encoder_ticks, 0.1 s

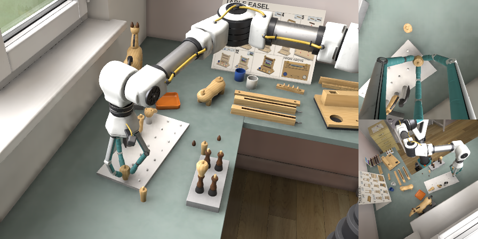R joints 99 14 -100 82 92 -80 60, 670 26 786, 0 0 -100, 99 14 0, 25, tips 0 -19 198, 16 10 199, -16 10 198. Torso joints 247. Base. Camera 366 727 1535, 17 -78 -60, -97 -25 5
3172,2202,911,2979,3096,1132,2733,25,0,-19,198,16,10,199,-16,10,198,247,0,0,2048

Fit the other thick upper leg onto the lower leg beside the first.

3179,2206,914,2989,3100,1127,2738,10,0,2,191,-11,-6,187,12,-6,187,247,0,0,2048
